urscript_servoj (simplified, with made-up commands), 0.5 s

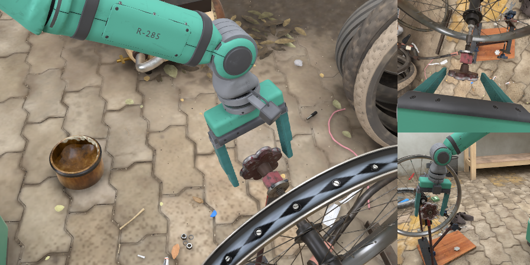R joints 7 31 -19 30 0 -46 -91, 704 -36 402, 26 -12 -96, -95 -21 -23, 107. Camera 478 -502 1075, 14 64 -76, 98 -22 0
servoj([0.1196, 0.5460, -0.3347, 0.5251, 0.0038, -0.8098, -1.5800])
rq_move(42)

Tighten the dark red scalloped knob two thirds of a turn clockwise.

servoj([0.1248, 0.5531, -0.3321, 0.5134, 0.0106, -0.8057, -1.5889])
